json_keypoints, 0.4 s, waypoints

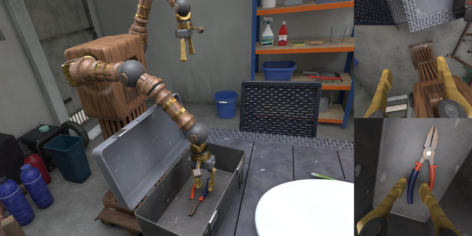R 597 -357 38, 6 -7 -100, -99 9 -7, 31. L 408 91 392, 0 0 -100, 0 -100 0, 100. Camera 818 -948 658, -39 79 -47, 92 38 -13
{"right": {"points": [589.3, -349.0, 157.4, 622.1, -359.6, 39.7, 571.7, -355.2, 36.2]}, "left": {"points": [408.3, 90.5, 512.4, 408.2, 31.0, 392.1, 408.1, 151.0, 392.7]}}

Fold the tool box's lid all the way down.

{"right": {"points": [579.9, -359.2, 189.2, 623.4, -361.6, 74.1, 569.3, -357.9, 66.6]}, "left": {"points": [408.2, 90.5, 512.3, 408.3, 31.0, 392.1, 408.2, 151.0, 392.6]}}
